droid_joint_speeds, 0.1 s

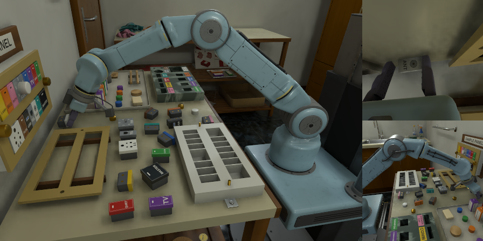R joints 12 46 6 69 -8 41 -26, 777 -98 18, 50 2 -87, -6 100 -1, 51. Torso joints 322. Camera 576 600 388, -17 -86 -48, -98 19 2

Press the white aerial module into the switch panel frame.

[0.01, 0.00, 0.00, 0.00, 0.00, -0.01, 0.00, 0.49, 0.000]
